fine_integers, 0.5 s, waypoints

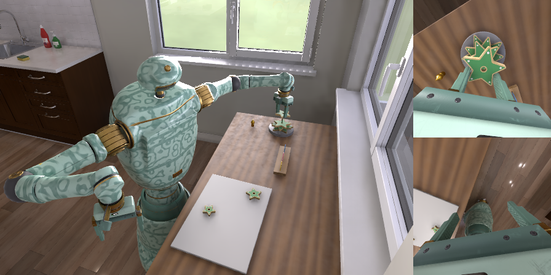R 363 -396 222, 0 -1 -100, -50 -86 1, 110. L 267 726 126, 1 1 -100, 97 -26 1, 51. Base. Camera 955 -594 943, -58 58 -56, 72 69 -4
36333,-39603,22164,30267,-8162,-24,11000,26703,72643,12580,24890,19160,171,5086,0,0,0

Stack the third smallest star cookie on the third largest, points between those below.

36360,-39634,22142,30286,-8026,-49,11000,26777,72646,8417,24898,19138,197,4817,-1,-1,0
